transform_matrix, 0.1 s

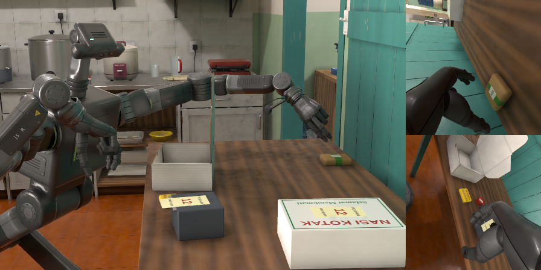R 378 -270 162, 16 -5 -99, 26 97 0, 50, tips 15 14 125, 24 79 125, 7 79 125, -10 40 66, -21 39 60. L 697 528 101, 59 33 -74, -48 88 1, 92, tips 15 7 124, 24 -100 125, 7 -100 125, -10 -40 66, -21 -39 59. Base. Camera 1173 -1259 543, -45 86 -24, 89 46 -1
right matrix: -0.951 0.261 0.165 0.378 0.257 0.965 -0.047 -0.270 -0.171 -0.002 -0.985 0.162; gripper: 0.050; thumb: 0.015 0.014 0.125; index: 0.024 0.079 0.125; middle: 0.007 0.079 0.125; ring: -0.010 0.040 0.066; little: -0.021 0.039 0.060
left matrix: -0.649 -0.476 0.593 0.697 -0.345 0.879 0.328 0.528 -0.678 0.008 -0.735 0.101; gripper: 0.092; thumb: 0.015 0.007 0.124; index: 0.024 -0.100 0.125; middle: 0.007 -0.100 0.125; ring: -0.010 -0.040 0.066; little: -0.021 -0.039 0.059
base: 0.000 0.000 0.000

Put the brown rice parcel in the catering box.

right matrix: -0.951 0.261 0.166 0.379 0.257 0.965 -0.046 -0.271 -0.172 -0.002 -0.985 0.161; little: -0.021 0.039 0.059
left matrix: -0.619 -0.491 0.612 0.743 -0.347 0.871 0.348 0.525 -0.705 0.003 -0.710 0.092; middle: 0.006 -0.101 0.125; ring: -0.010 -0.041 0.066
